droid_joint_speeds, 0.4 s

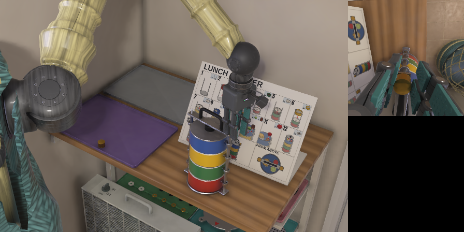R joints 128 21 -82 129 -106 52 14, 172 -713 1130, 1 -1 -100, -40 91 -2, 25. Torso joints 815. Base. Camera -882 -269 1985, 79 -20 -59, -23 -97 2

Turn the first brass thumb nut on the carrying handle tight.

[-0.24, -0.08, -0.04, 0.07, 0.16, 0.23, 1.85, 0.81, -0.001, 0.000, 0.000, 0.000]
